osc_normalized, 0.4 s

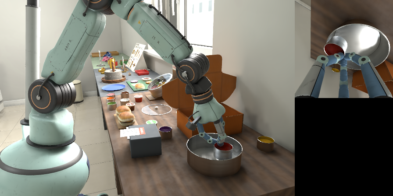R 370 -388 91, 30 -16 -94, 29 95 -7, 0, tips 0 -8 146, 5 4 145, -6 3 145. Base. Camera -127 -826 444, 47 83 -30, 86 -51 -5

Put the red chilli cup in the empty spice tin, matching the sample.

[0.004, -0.002, -0.189, 0.000, 0.000, 0.000, 1.00, 0.000, 0.000, 0.000, 0.000, 0.000, 0.000, 0.000, 0.000, 0.000, 0.000, 0.000, 0.000]
